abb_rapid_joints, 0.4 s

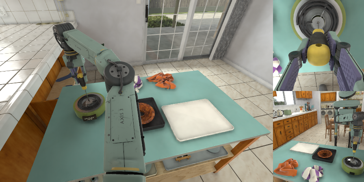R joints 23 104 -85 52 -82 102 -135, 882 40 249, 1 0 -100, 25 97 0, 31. Torso joints 608. Base. Head -22 40. Camera 234 -32 643, 71 -29 -64, -37 -93 0
MoveAbsJ [23.1,103.9,-85.0,51.6,-82.3,102.3,-135.3], vmax, fine, tool0;
g_MoveTo 31.3;
Set_torso [608.3];
Set_base [0.0,0.0,0.0];
Set_head [-21.9,40.0];

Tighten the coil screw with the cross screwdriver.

MoveAbsJ [23.4,104.0,-86.5,51.7,-81.1,101.4,-94.4], vmax, fine, tool0;
g_MoveTo 1.0;
Set_base [-0.1,-0.1,0.0];
